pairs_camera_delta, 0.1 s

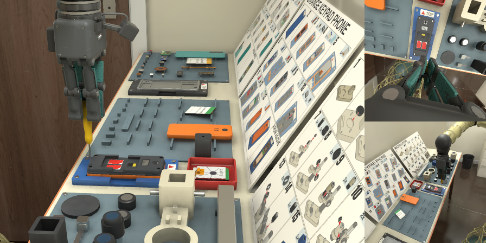R -154 -21 760, -1 92 39, -16 38 -91, 6. Base. Camera 404, 0 -92 -39

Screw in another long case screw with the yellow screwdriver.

position x=+0 y=-1 z=+1 rotation rx=+0.5 ry=-23.1 rz=-9.5 grip=-6 | base forward=+0 left=+0 turn_left=+0.0
